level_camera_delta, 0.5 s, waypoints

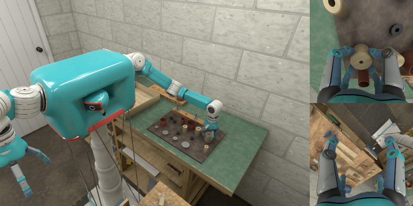R -369 447 302, -5 100 -7, 68 9 73, 126, tips 0 -73 123, 72 0 123, 0 72 123, -72 0 123. L 330 847 853, 1 100 0, -100 1 -5, 45, tips 0 29 123, 29 0 123, 0 -30 123, -29 0 123. Base. Camera 901, -1 58 82, 100 1 0

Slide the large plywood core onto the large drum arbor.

R500500500 L495466508500500500484t500488496i483500494m500517494r517500494 B500500500
